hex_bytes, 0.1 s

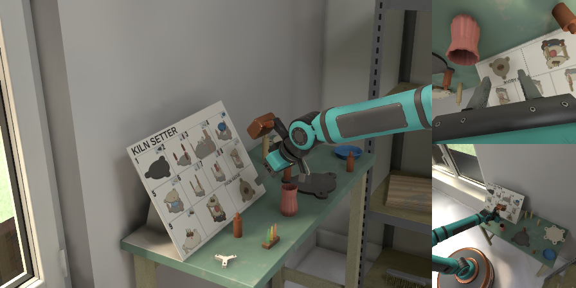R 122 667 1407, -44 77 46, -73 0 -69, 52. Camera 789, -1 37 93, 100 3 0

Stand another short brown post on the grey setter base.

8569157DE7DF8087DC86B
